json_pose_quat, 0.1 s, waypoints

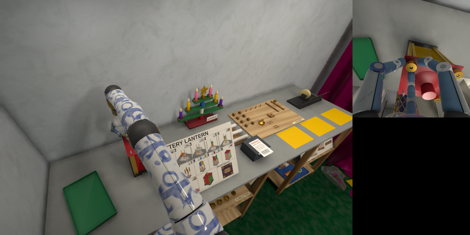R 704 67 203, -1 0 -100, -33 -94 1, 30, tips 0 -23 146, 20 12 146, -20 12 147. Base. Camera 16 113 858, 68 -34 -65, -45 -89 0
{"arm": {"position": [0.704, 0.067, 0.203], "rotation": [0.002, 0.986, -0.169, -0.004], "gripper": 0.030, "thumb": [0.000, -0.023, 0.146], "index": [0.020, 0.012, 0.146], "middle": [-0.020, 0.012, 0.147]}, "base": [0.000, 0.000, 0.000]}

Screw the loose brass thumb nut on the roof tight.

{"arm": {"position": [0.704, 0.068, 0.203], "rotation": [-0.002, 0.997, 0.079, -0.002], "gripper": 0.029, "middle": [-0.019, 0.011, 0.146]}}
